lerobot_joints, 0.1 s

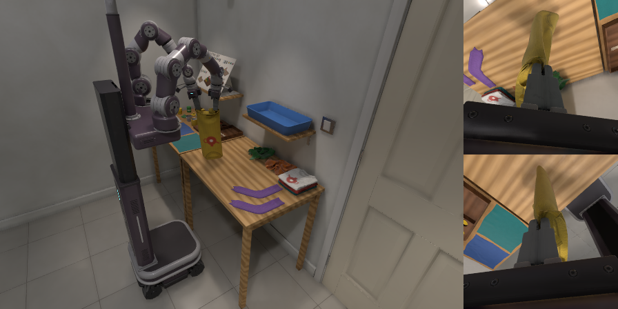R joints -26 15 38 76 7 48 -121, 439 21 404, 0 10 -100, -60 -79 -8, 3. L joints -20 -11 40 117 0 20 -19, 351 86 403, 21 -8 -97, 61 79 7, 2. Torso joints 889. Base. Camera -292 -1295 951, 47 72 -50, 84 -54 2
{"right_j1.pos": -26.5, "right_j2.pos": 15.2, "right_j3.pos": 38.1, "right_j4.pos": 76.3, "right_j5.pos": 6.7, "right_j6.pos": 47.8, "right_j7.pos": -120.8, "right_grip.pos": 3, "left_j1.pos": -19.6, "left_j2.pos": -10.5, "left_j3.pos": 40.5, "left_j4.pos": 116.8, "left_j5.pos": 0.1, "left_j6.pos": 20.3, "left_j7.pos": -18.5, "left_grip.pos": 2, "t1.pos": 889.3, "forward.pos": 0.0, "left.pos": 0.0, "turn_left.pos": 0.0}

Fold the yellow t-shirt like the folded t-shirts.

{"right_j1.pos": -27.6, "right_j2.pos": 17.1, "right_j3.pos": 37.0, "right_j4.pos": 74.3, "right_j5.pos": 5.9, "right_j6.pos": 49.5, "right_j7.pos": -124.6, "right_grip.pos": 0, "left_j1.pos": -20.2, "left_j2.pos": -11.0, "left_j3.pos": 40.6, "left_j4.pos": 117.2, "left_j5.pos": -2.0, "left_j6.pos": 19.9, "left_j7.pos": -10.4, "left_grip.pos": 4, "t1.pos": 889.3, "forward.pos": -0.1, "left.pos": 0.1, "turn_left.pos": 0.0}
